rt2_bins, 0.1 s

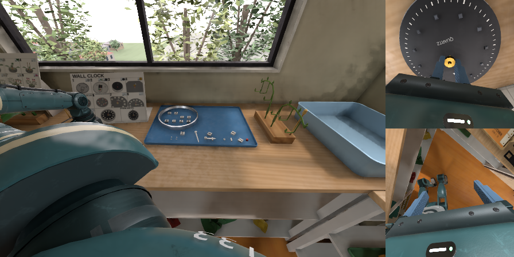R 349 -312 404, 0 0 -100, 0 -100 0, 110. L 98 678 62, 0 0 -100, -19 98 0, 24. Base. Head 45 38. Camera 90 61 488, 56 56 -62, 71 -71 0

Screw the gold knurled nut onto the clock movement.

0 128 128 128 128 128 128 0 128 128 126 128 128 128 227 128 128 128 128 128
